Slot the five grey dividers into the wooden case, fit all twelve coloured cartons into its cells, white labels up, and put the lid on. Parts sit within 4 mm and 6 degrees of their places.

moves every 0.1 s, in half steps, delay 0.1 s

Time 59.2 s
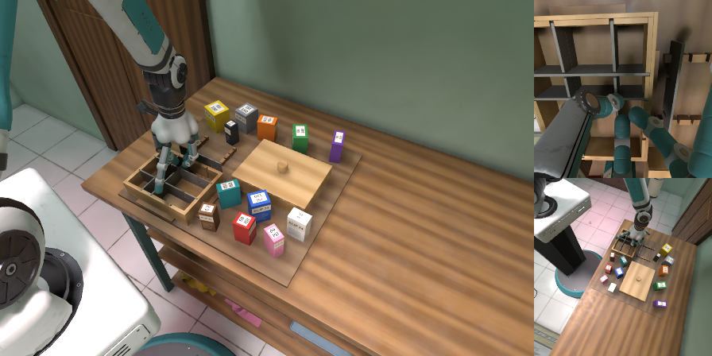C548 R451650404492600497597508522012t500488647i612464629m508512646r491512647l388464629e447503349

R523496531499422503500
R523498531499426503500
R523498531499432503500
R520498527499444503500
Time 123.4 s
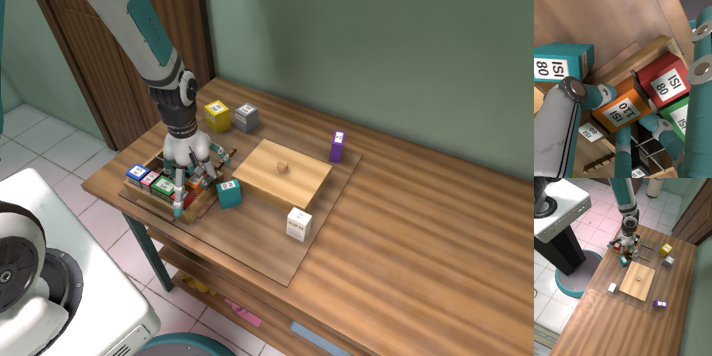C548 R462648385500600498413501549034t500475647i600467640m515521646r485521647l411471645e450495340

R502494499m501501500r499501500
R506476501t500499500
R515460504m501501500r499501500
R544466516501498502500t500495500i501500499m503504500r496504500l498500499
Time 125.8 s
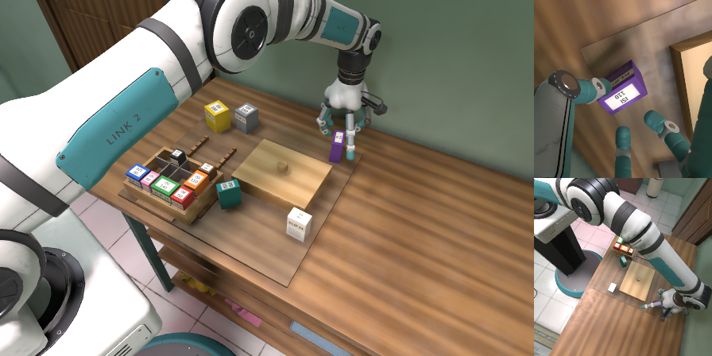C548 R552642424500600500403500525050t500467647i613463629m519527647r481527647l388464630e491541351

R499510498t500505500m497496500r503495500
R499520498t500505500
R502526499t500505500m497496500r503495500l499500499
R501528497t500505500m497496500r504495500
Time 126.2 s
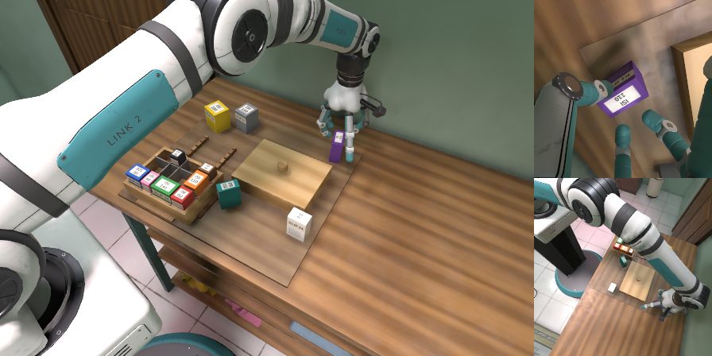C548 R552646425500600500403500525040t500472647i613463629m516523647r483523647l388463630e492544352

R501522497t500505500m497496500
R499514498t500505500m497496500r504495500
Rt500505500m497495500r504495500
R499500496t500502499m499498499r501498499
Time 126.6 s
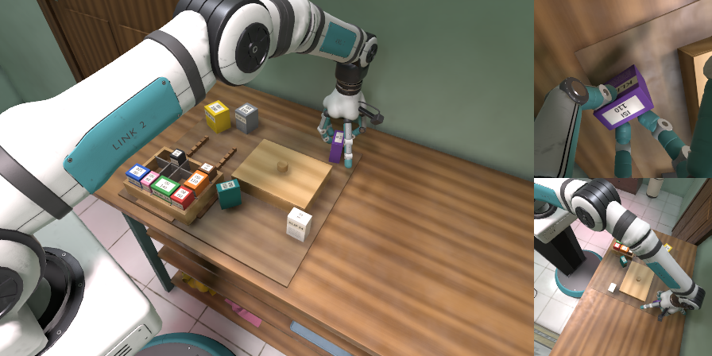C548 R552650425500600500403500525031t500476647i613463629m514520647r487519648l389464631e492546353

Rt500506497i497501503m498496498r502496497l500500499
Rt500509495i494502505m497494496r504493495l503501503
Ri494502505l506502505
R501494497t500510496i494502505m497493497r504492497l506502505
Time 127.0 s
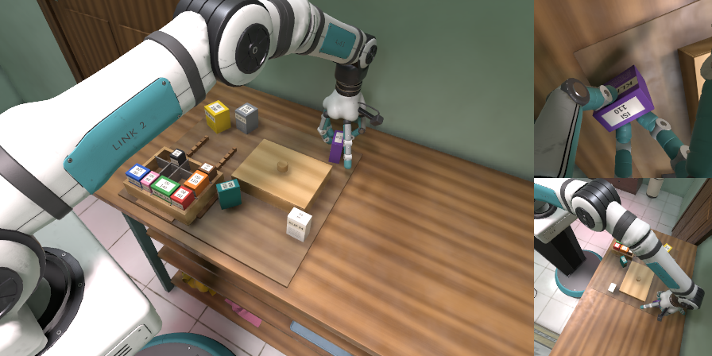C548 R552650425500600500403500525029t500477647i609465632m513519646r487518646l392465633e492546352

R499478498i494502505l506502505
R496458498i494502505l506502504
R483436492500504500500i494502504
R462424487500512500500t500510495i494502504r503492496
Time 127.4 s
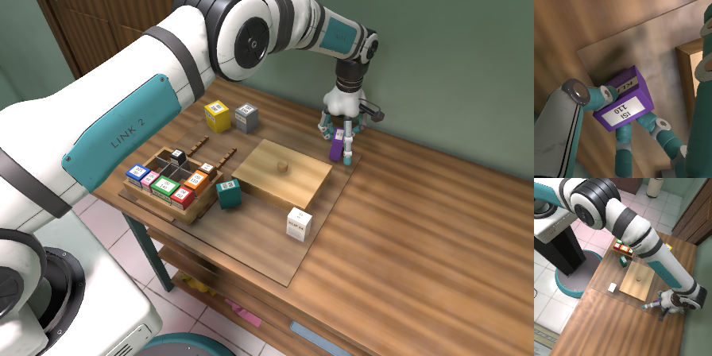C548 R552644425500600500403500526029t500477647i603467638m513519646r488518647l399467639e490539351

R432428480500526500500i495502504
R404444475500542500500i494502504
R387462472500556500500i496501502
R384476469500564500500i500500499
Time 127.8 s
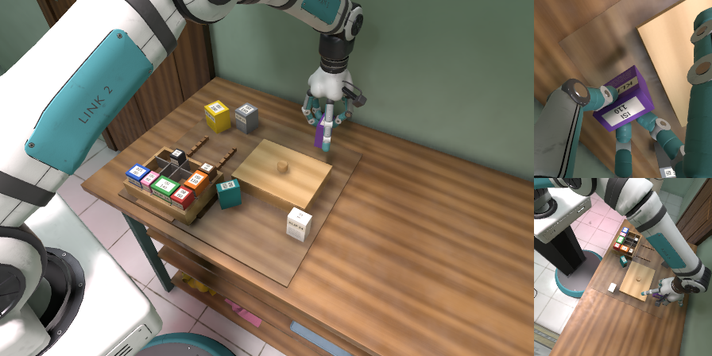C548 R535631420501600501413500549029t500477647i596469642m513519646r488518647l405469643e480517347

R385486468499570503500i500500499
R388492469499572503500i497501501
R392496471499574503500i494502503r502492496
R392496471499574503500
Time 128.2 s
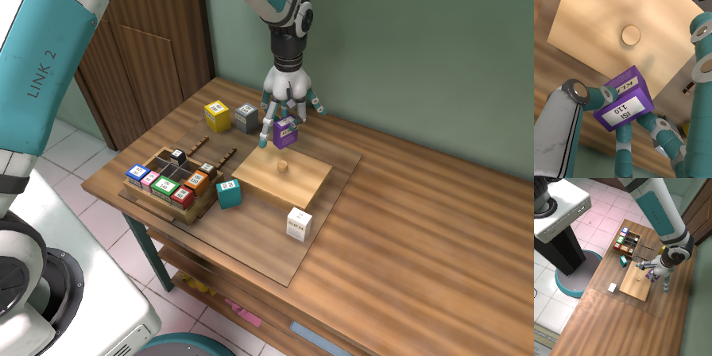C548 R510629414501600501449500586029t500477647i594470643m513519646r488518647l405469643e467504342

R392498471499574503500
R389498470498574501500
R386498470500574500500
R384496469501570502500
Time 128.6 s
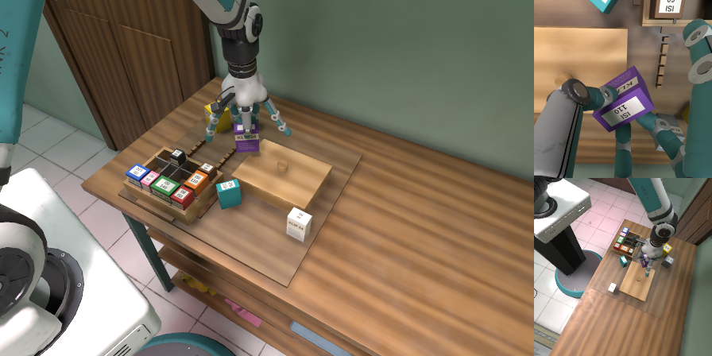C548 R486629408501600500502500600029t500477647i590471645m513519646r487518647l405469643e456496338

R391496469501560502500
R400498473499550503500m498492497
R420498477499536503500
R441498484499522503500
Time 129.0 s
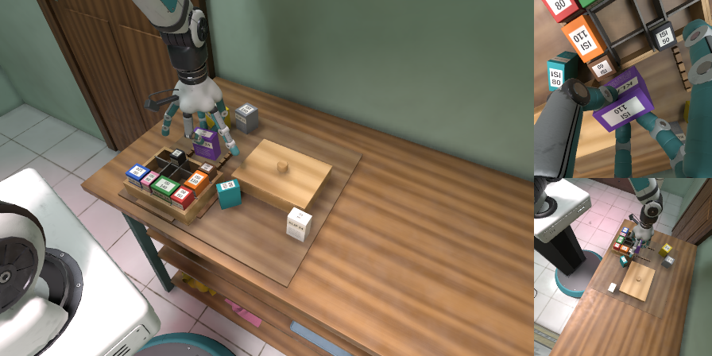C548 R463629403500600500543500590029t500477647i590471645m513519646r487518647l405469643e446491334

R470498491500510500500
R492496496
R501496497
hold
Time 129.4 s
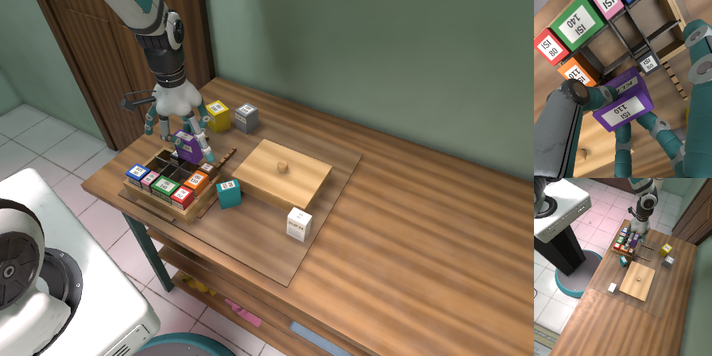C548 R457629401501600500550500587029t500477647i590471645m513519646r487518646l405469643e445490334

R501500497499500503500
R506518501494498513500
R512536504488496522500
R511538502491496518500
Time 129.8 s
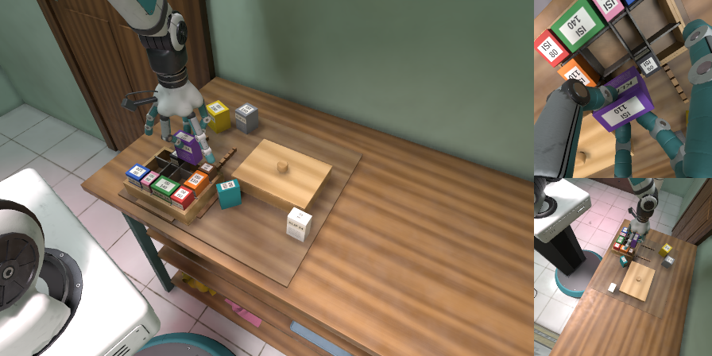C548 R457632402494600497549506587029t500477647i590471645m513519646r487518646l405469643e448494339

R506526501495498511500m499493497r501492497
R501514497
R501510497
R503506498
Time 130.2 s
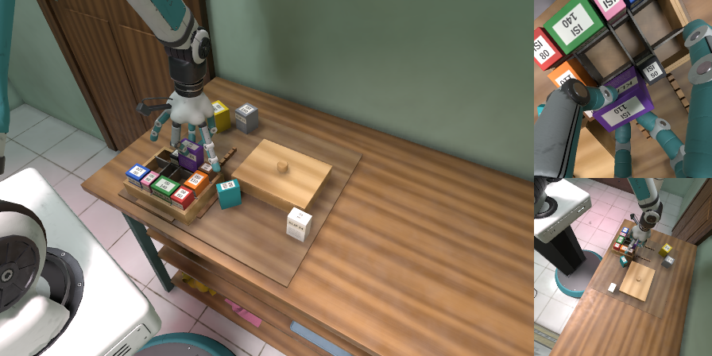C548 R458637402487599493547512588029t500477647i590471645m513519646r487518646l405469643e450498343

R507502500502500499500
R502502496503500493500
R494506492507500488500
R489510491510500486500
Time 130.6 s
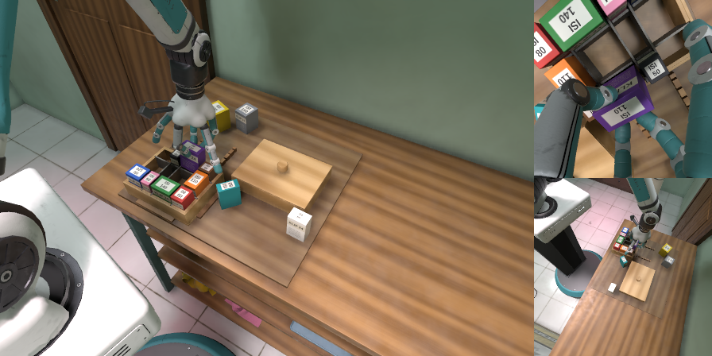C548 R459639402490599494547510588029t500477647i590471645m513519646r487518647l405469643e449497343

R486514490508500487500
R491520494504500492500
R498526497503500498500
R502526499
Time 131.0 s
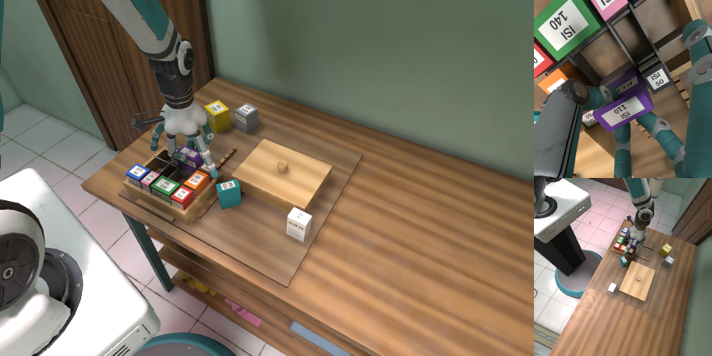C548 R457643401498600499547502588029t500477647i590471645m513519646r487518647l405469643e447498344

R502520496
R501510497
R499504496
hold
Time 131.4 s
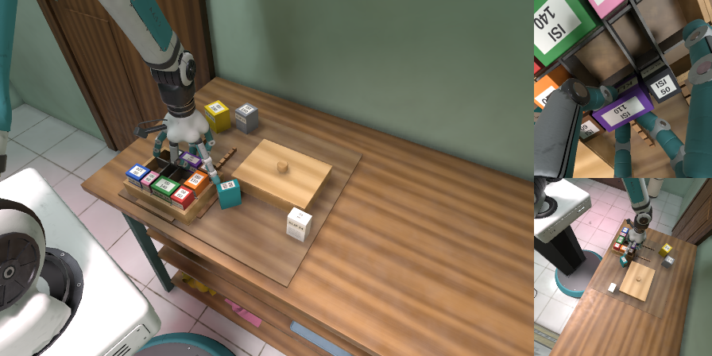C548 R457648401498600500547501588029t500477647i590471645m513519646r487518647l405469643e448500346

R501500497
hold
hold
R501500497t500508496m500494498r501494498l495498497
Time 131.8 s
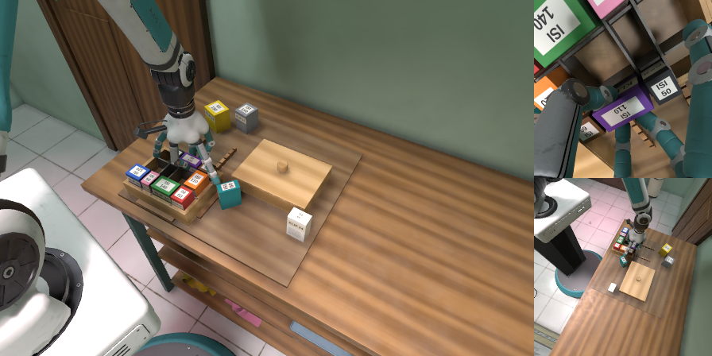C548 R457648401498600499547501588029t500477647i590471645m513519646r487518647l405469643e448500346

Rt500503499m500498500r500498500l499500499
Rt500499500m500501500r500501500l501500500
R501494497m500501500
R504476495m501501499r499501499
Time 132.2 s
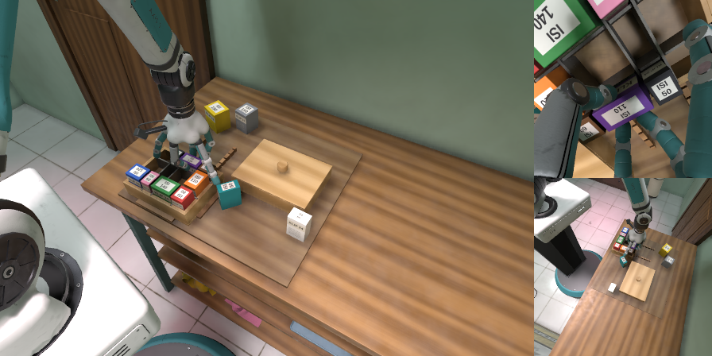C548 R457648401498600499547502588032t500475647i590471645m513520647r487519647l408470645e448500346

R512462489t500500499
R534468475t500497500i504499498m502502500r497502500l492498496
R557484460t500493499i512496493m504505500r496505500l487496492
R581492449500502500500t500492500i513496492m505507500r495507500l483495488
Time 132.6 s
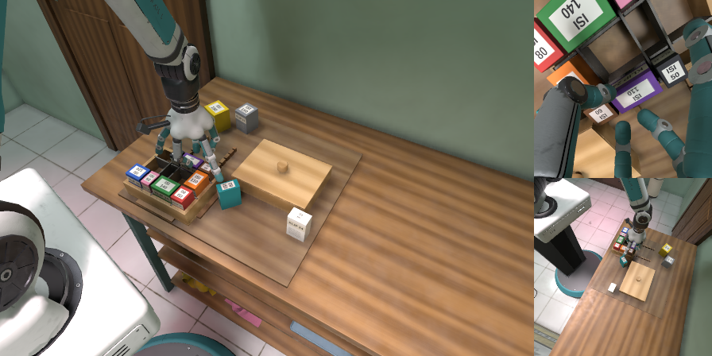C548 R464642397498600500547501588037t500473647i593470643m515522646r484521646l405469643e451496340

R594496440i513496492m504505500l489497492
R599498436501502497500i511496492l488496490
R598500435501504497500i509497493l490497491
R598500435i507498494
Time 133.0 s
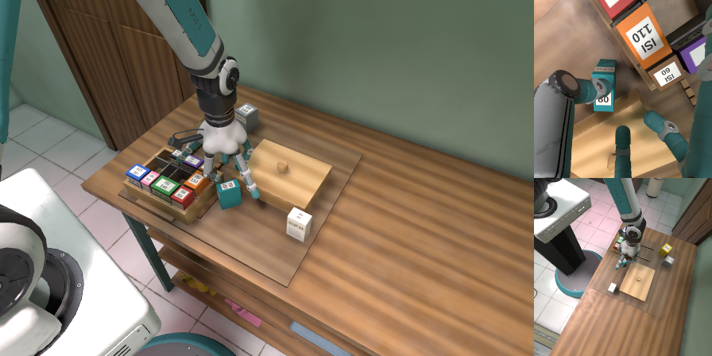C548 R486642384498600500549501587049t500467647i608465633m519526646r481526646l394466636e461494334

R598498435499502498500m501500500
R599498436498504497500
R598498437l495498495
R592498439501502497500
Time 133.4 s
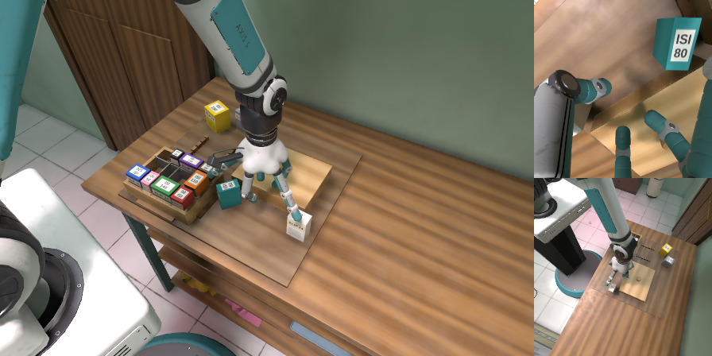C548 R507642370499600500551501586050t500467647i612464630m519526646r481527646l392465634e471494327

R583498445l495498495
R567500456
R548500468499502498500
R524498482l498499498
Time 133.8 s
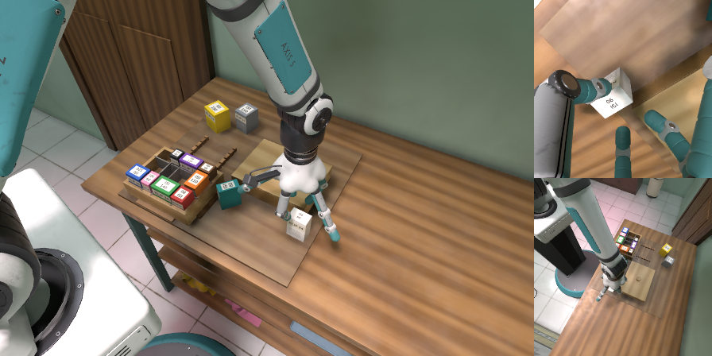C548 R522642360499600500552500585050t500467647i612464630m519526646r481527646l392465633e478496322

R507498493
hold
R500498500
R500500500t500502500m499499500r501499500l495499495
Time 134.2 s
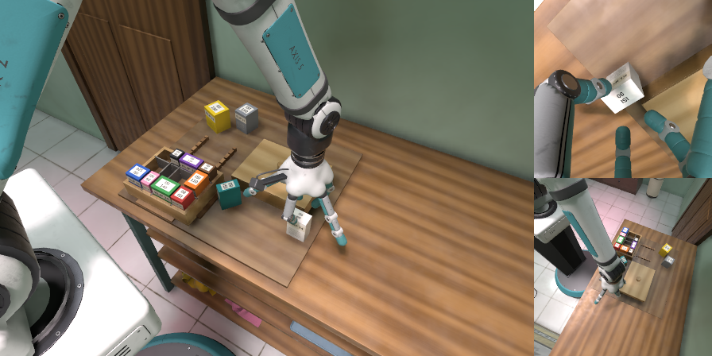C548 R523642360500600500552500585050t500467647i612464630m519526646r481527646l392464634e479496322

R499508498t500505500m497497500r503496500
R499518498501500497500t500505500
R499526498t500505500m497496500
R499528498t500505500m498496500r503496500
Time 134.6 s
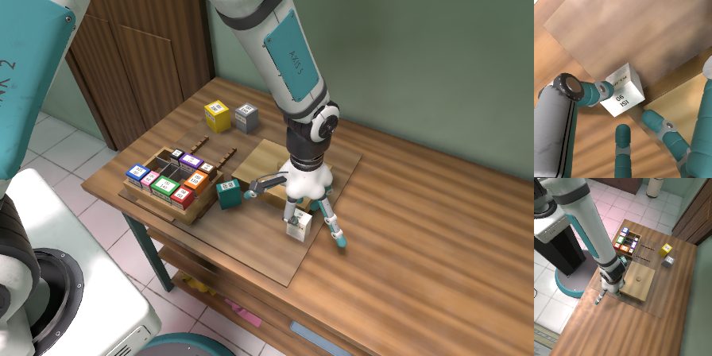C548 R523646360501600500552500585041t500472647i612464630m517524646r483523646l392465633e480498324

R499522498t500505500m498496500
R498516497t500505500m497496500r503496500
Rt500506500m497496500r503496500
Rt500500499m499499500r501498500
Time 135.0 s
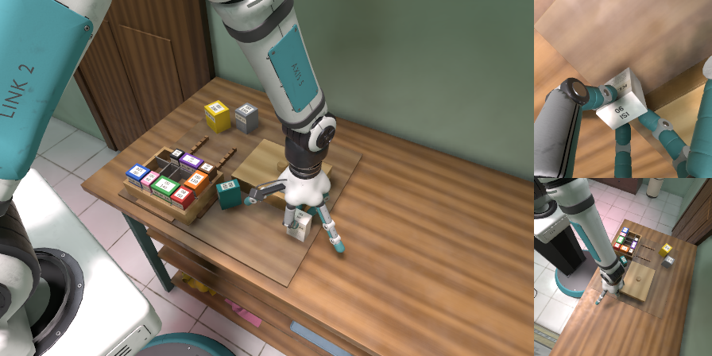C548 R523650360501600500552499585032t500477647i612464630m514520647r486520647l392465633e482500325

R499500498t500504498m499498499r501498499l496499496
Rt500507496i496501504m497495497r503495497l499499499
Rt500510495i494502505m496494496r504494496l502501502
R501496497m497494497l505501504
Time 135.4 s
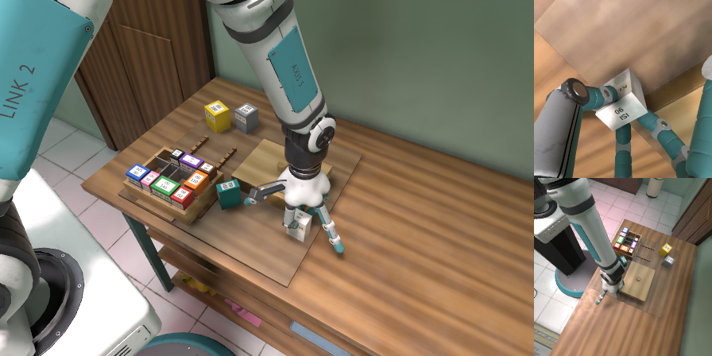C548 R523650360501600500552499585030t500478646i608465633m513519646r487519646l393465635e482500325

R501480497t500509496i494502505r503494497l505502504
R497458499i494502505m497493497r503493497l505502504
R486438507i494502505l504501503
R466426518i494502504l504501503
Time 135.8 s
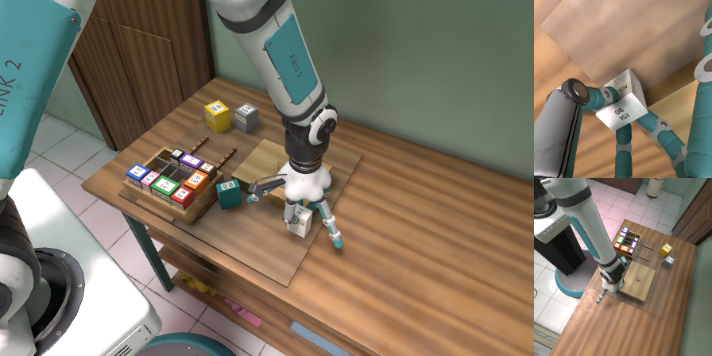C548 R522642361501600500552499585030t500478646i603467638m513519646r487519646l398467638e478495322

R439432535
R418446550
R403464557499498503500i496501503m498493497r502493497
R398476560i494501503
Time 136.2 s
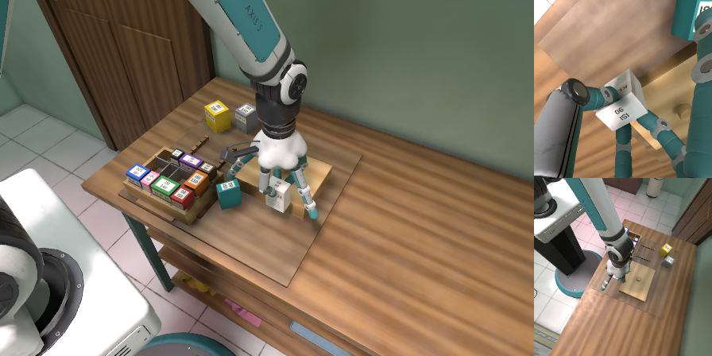C548 R505630371501600500552500586030t500478646i599468641m513519646r487519646l401468640e465488321

R398486560i496501502
R397492561501498502500i500500499
R397496561i498501501
R397498561i496501502
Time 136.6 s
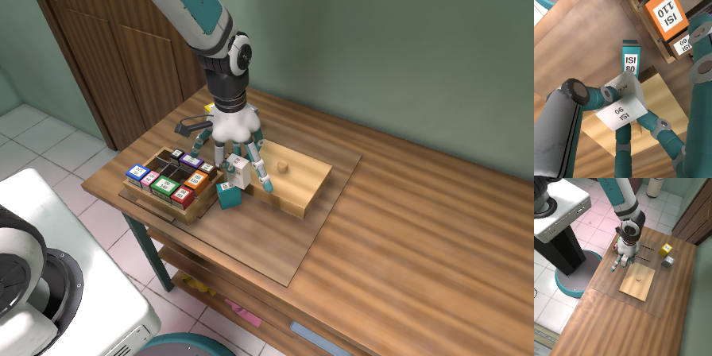C548 R483629385501600500551500586030t500478646i595469642m514519646r487519646l401468640e455487326

R397498561
R398498563501498502500
R398500563
R398500560i498501501
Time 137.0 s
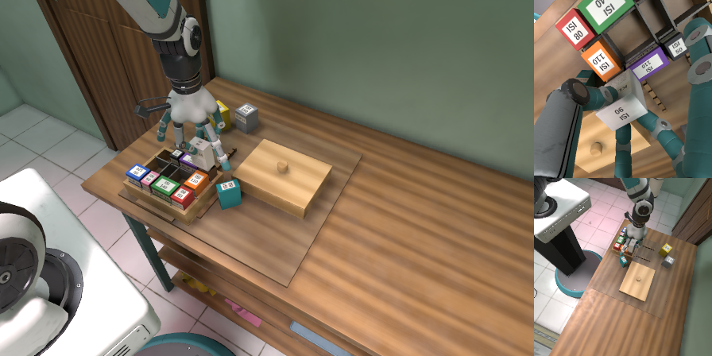C548 R460629399501600500550500587030t500478646i591470645m514519646r487519646l401468640e446490332

R403498557
R413496553
R431498541501498502500
R449498529
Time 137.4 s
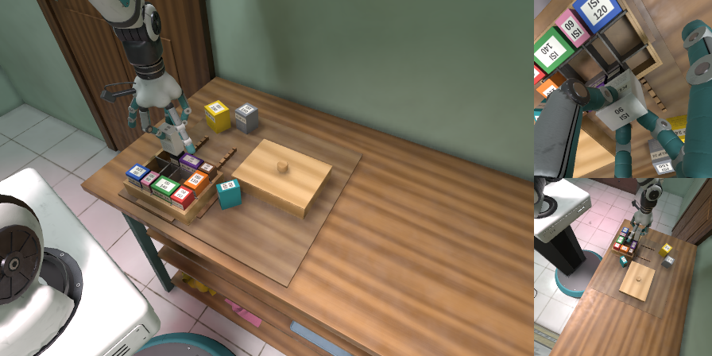C548 R441629410501600500550500587030t500478646i589471645m514519646r487519646l401468640e438493339

R473498513
hold
hold
hold
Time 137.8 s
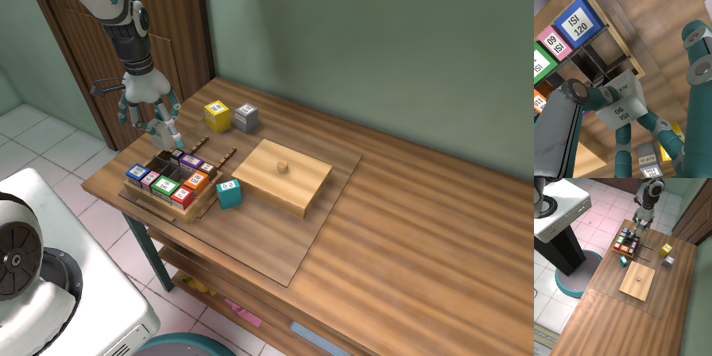C548 R438629412500600500549500587030t500478646i589471645m514519646r487519646l401468640e437494340

R494518494506500491500
R487536492511500481500m499493498r501493498
R486534490508500483500
R493522493506500491500
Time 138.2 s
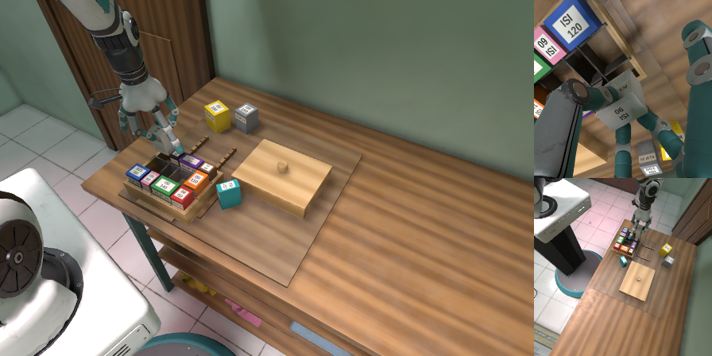C548 R436635412510599505549491587030t500478647i589471645m514519646r487519646l401468640e433495341

R499516496
R501512497
R496506498
R492502496
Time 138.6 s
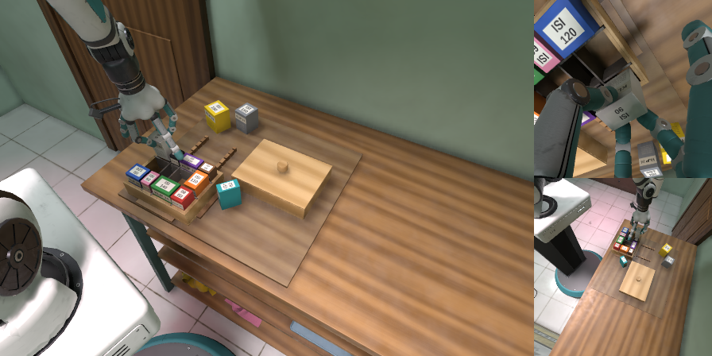C548 R436638411511599506549489587030t500478647i589471645m514519646r487519646l401468640e433496343

R501502497496500505500
R510506501493500512500
R515510504493500514500
R514514503493500514500
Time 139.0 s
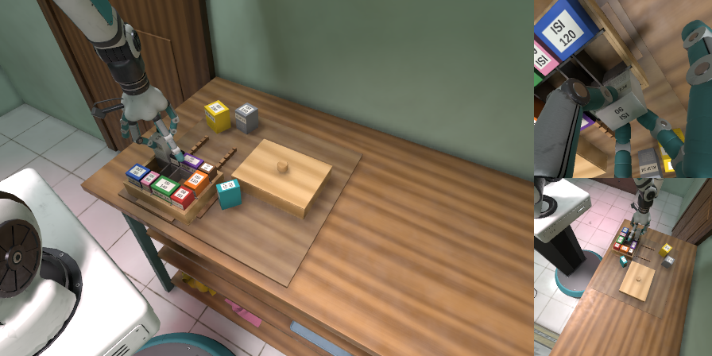C548 R437640412504600502549496587030t500477647i589471645m514519646r487519646l401468640e435498345

R508522502
R502528499499500503500
R498526497
R501518497
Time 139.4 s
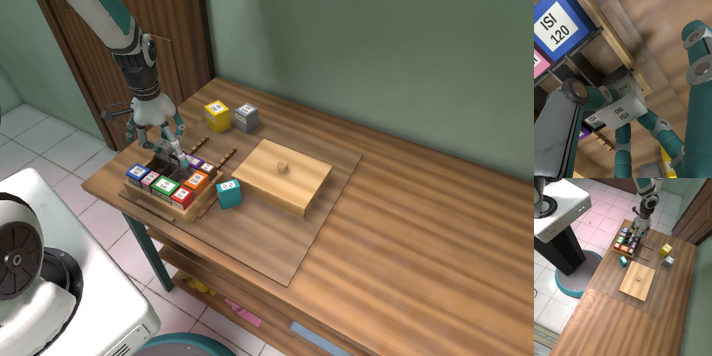C548 R437646412500600500550500587030t500477647i589471645m514519646r487519646l401468640e437502349

R501510497
R501504497
hold
Rm499492497r501493497
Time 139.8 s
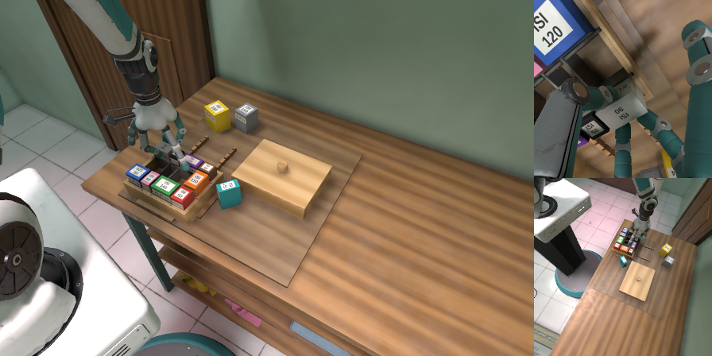C548 R438648412500600500550500587030t500477647i589471645m514519646r487519646l401468640e437503350

R501498497
hold
Rt500507497m499494498r500494498
R501498497t500502499m500498499r500498499
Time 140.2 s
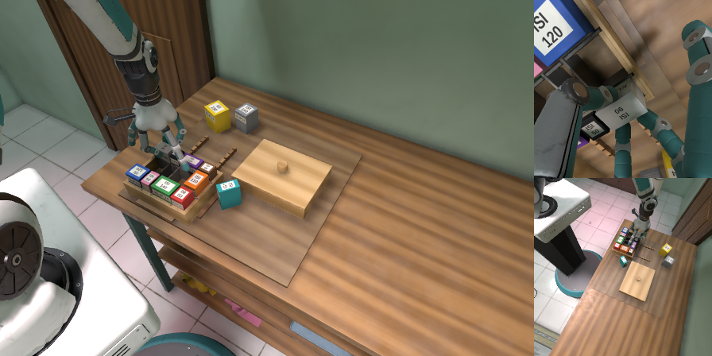C548 R438648412500600500550500587030t500477647i589471645m514518646r487518646l401468640e437503350

R501500497t500499500m500501500r500501500
R501498497r499501500
R499492498m501501500r499501500
R502476503t500500499m501501500r499501500
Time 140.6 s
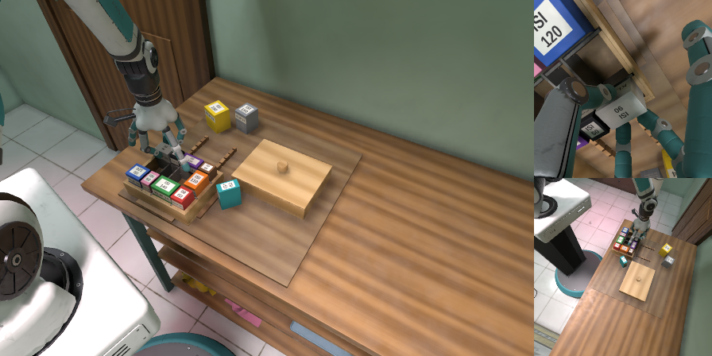C548 R438647412500600500550500587033t500475647i589471645m514520647r486520646l401468640e437503350

R509462511500502500500t500497500m503502500r498502500
R525468534500508500500t500493499i508497496m504505500r496505500l496499497
R540486560500512500500t500490500i513496492m506508500r494508500l494498496
R553498580500520500500t500489500i517495489m506510500r493510500l489497491
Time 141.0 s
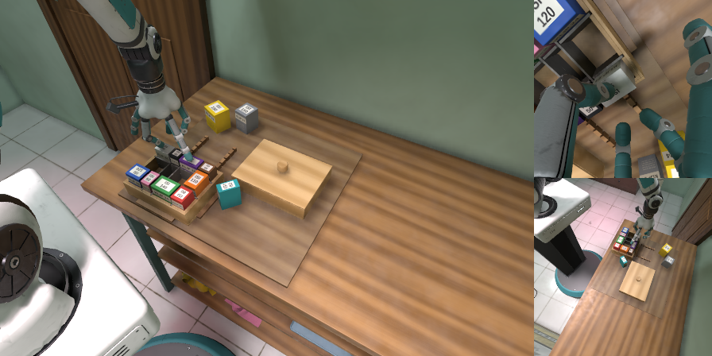C548 R443642420500600500554500584044t500469646i595469643m518524646r483524646l399467639e439504351

R562498593500526500500t500489500i515495489m507510500r493510500l491497493
R565498598501528502500t500489500i511496491m507510500r493510500l492497493
R564498597501528502500i507497494l495498495
R560498590502524499500i504499496
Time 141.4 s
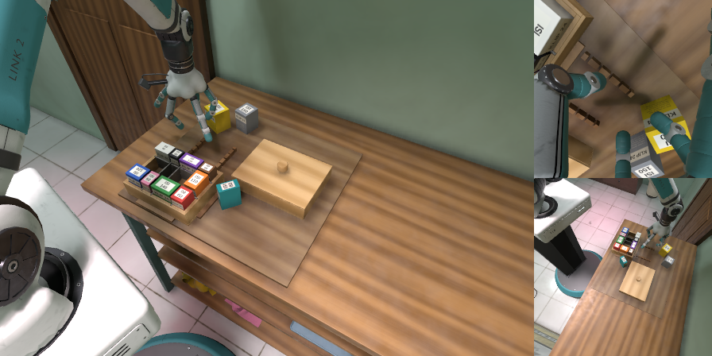C548 R456642441499600499570501572071t500456647i610464631m526535647r475535646l389464631e446518361

R554496582502520499500i503499498
R543496565502514499500
R534498547502510499500
R518496524
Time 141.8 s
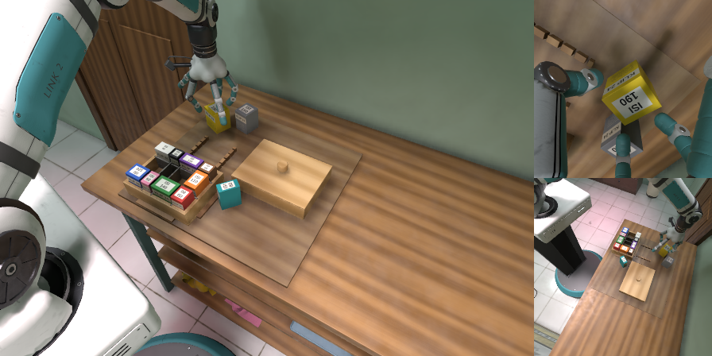C548 R467642457500600499578501562074t500455647i613463629m527537647r474537646l388463629e451532367

hold
R499496498
hold
R499500498t500502500m499499500r501499500
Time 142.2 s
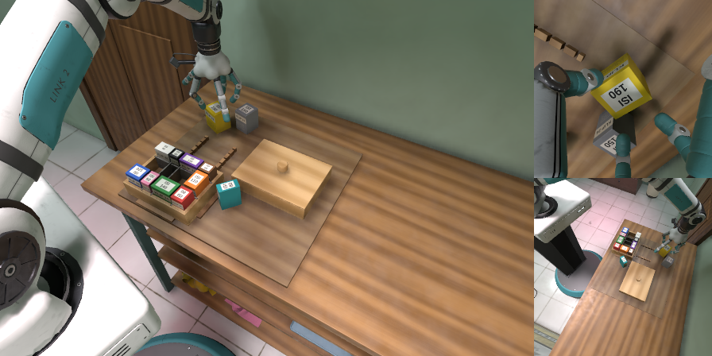C548 R467642458500600500578500563074t500455647i613463629m527537647r474537646l388463629e451533368

R499510498t500505500m497496500r502496500
R498520497t500505500
R499526496t500505500m497496500r502496500
R501528497t500505500m497496500r503496500
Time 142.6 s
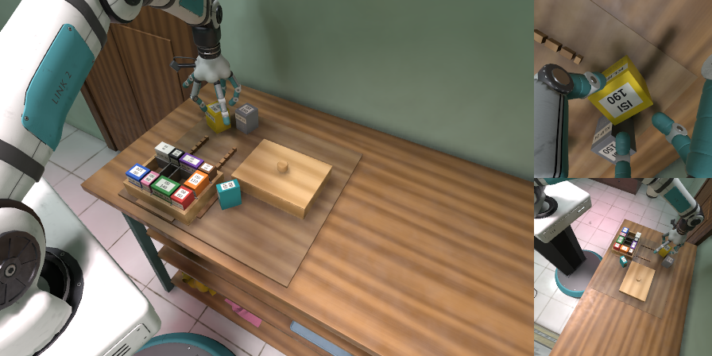C548 R467646458500600500578500563065t500460647i613463629m524533647r475533646l388463629e451535369

R501522497t500505500m497496500
R501514497t500505500m497496500r503497500
Rt500501500m497496500r503497500
Rm500499500r503496500
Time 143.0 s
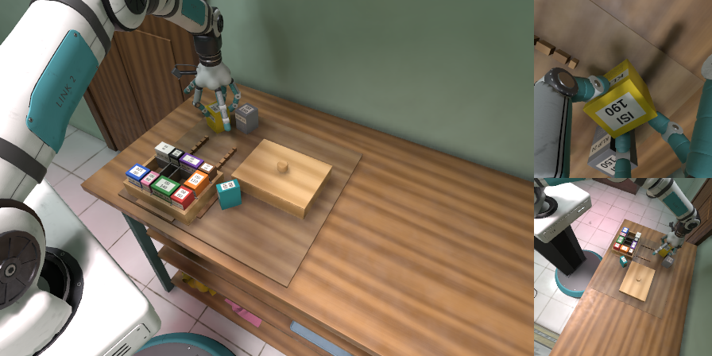C548 R467650458500600500578500563057t500464647i613463629m521530647r478530646l388463629e451538369

Rt500503499m499499499r500499500
Rt500507498i498501502m498496499r501497499l503501503
Rt500511497i495502505m496494498r503495498l505502505
R501494497i494502505m496493498l506502505
R501476497t500510497i494502505r504493498l506502505
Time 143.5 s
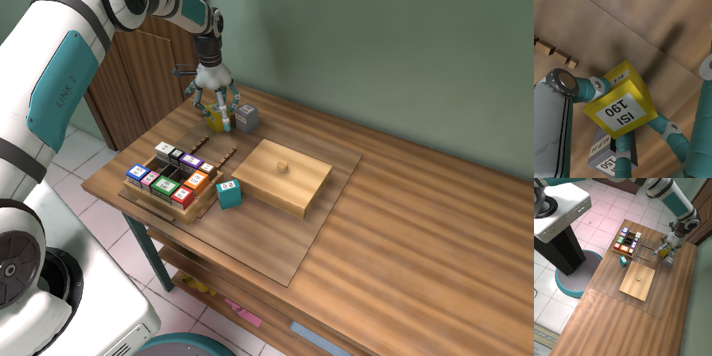C548 R467650458500600500578500563054t500466647i609465633m520529647r479529646l391465633e451538369

R498454494i494502505m496492497l506502505
R495430474502498499500i494502505l506502505
R488418450500496500500i494502505l506502504
R481426421500490500500i495502504r503493497l506502504
